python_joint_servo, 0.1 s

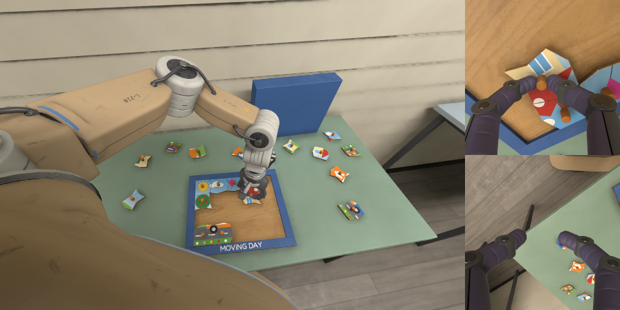R joints 144 41 -124 124 -71 34 77, 320 -291 326, 0 0 -100, 0 100 0, 33, tips 0 -25 146, 0 25 146. L joints 82 11 -112 87 -66 -7 80, 367 136 35, 0 0 -100, -7 100 0, 7, tips 0 12 146, 0 -13 147. Torso joints 505. Base. Head 31 52. Camera 86 38 628, 53 33 -78, 52 -85 0
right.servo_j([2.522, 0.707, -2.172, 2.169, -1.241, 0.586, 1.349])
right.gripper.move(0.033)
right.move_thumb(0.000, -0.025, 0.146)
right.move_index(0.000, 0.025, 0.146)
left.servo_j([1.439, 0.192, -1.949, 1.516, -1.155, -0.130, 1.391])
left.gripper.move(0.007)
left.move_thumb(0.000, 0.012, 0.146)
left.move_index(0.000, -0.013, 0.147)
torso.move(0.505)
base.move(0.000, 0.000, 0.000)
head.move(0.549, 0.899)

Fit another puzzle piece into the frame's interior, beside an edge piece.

right.gripper.move(0.034)
right.move_index(0.000, 0.025, 0.147)
left.servo_j([1.439, 0.192, -1.949, 1.517, -1.154, -0.132, 1.391])
left.gripper.move(0.011)
left.move_thumb(0.000, 0.014, 0.146)
left.move_index(0.000, -0.015, 0.147)
head.move(0.548, 0.899)
